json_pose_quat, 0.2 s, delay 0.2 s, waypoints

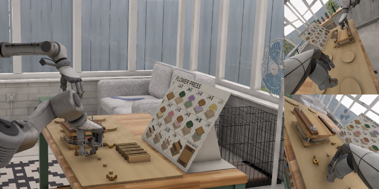R 627 -173 23, 3 1 -100, 87 50 3, 2, tips 18 38 122, 19 65 124, 7 48 72, -10 45 64. L 657 317 122, 0 0 -100, -51 86 0, 34, tips 14 -26 134, 25 -75 135, 6 -76 135, -11 -76 131. Base. Camera 274 -1629 526, 34 92 -19, 94 -34 3
{"right": {"position": [0.627, -0.173, 0.023], "rotation": [0.009, 0.500, 0.866, 0.013], "gripper": 0.002, "thumb": [0.018, 0.038, 0.122], "index": [0.019, 0.065, 0.124], "middle": [0.007, 0.048, 0.072], "ring": [-0.010, 0.045, 0.064]}, "left": {"position": [0.657, 0.317, 0.122], "rotation": [0.000, -0.265, 0.964, -0.002], "gripper": 0.034, "thumb": [0.014, -0.026, 0.134], "index": [0.025, -0.075, 0.135], "middle": [0.006, -0.076, 0.135], "ring": [-0.011, -0.076, 0.131]}, "base": [0.000, 0.000, 0.000]}

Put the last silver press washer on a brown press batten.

{"right": {"position": [0.626, -0.163, 0.090], "rotation": [0.013, 0.499, 0.866, 0.017], "gripper": 0.001, "thumb": [0.018, 0.042, 0.121], "index": [0.019, 0.061, 0.123], "middle": [0.007, 0.048, 0.073], "ring": [-0.010, 0.045, 0.065]}, "left": {"position": [0.656, 0.317, 0.121], "thumb": [0.015, -0.026, 0.134], "index": [0.025, -0.076, 0.135], "middle": [0.006, -0.076, 0.136]}}
